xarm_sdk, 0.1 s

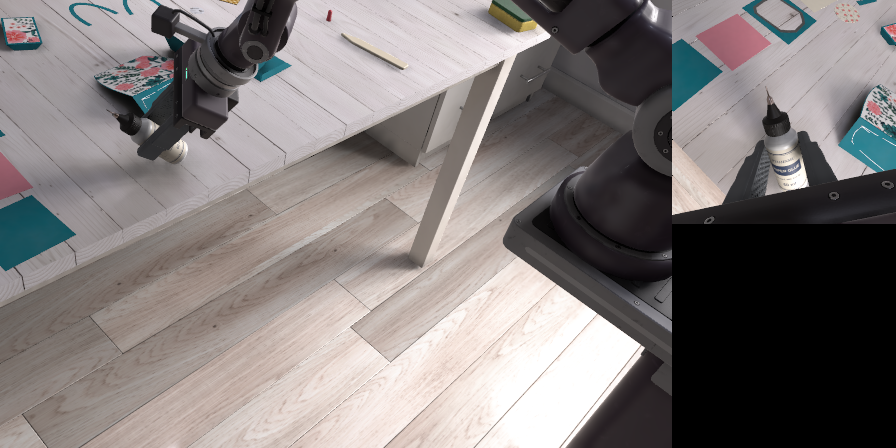R 638 144 53, 49 24 -84, 77 -57 28, 34. Camera 35 573 614, 41 -61 -67, -71 -68 18
arm.set_servo_cartesian([638.1, 143.9, 53.2, 161.3, -27.6, 62.3])
arm.set_gripper_position(264)

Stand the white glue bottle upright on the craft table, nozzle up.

arm.set_servo_cartesian([640.3, 145.8, 58.5, 160.5, -36.2, 60.0])
arm.set_gripper_position(244)
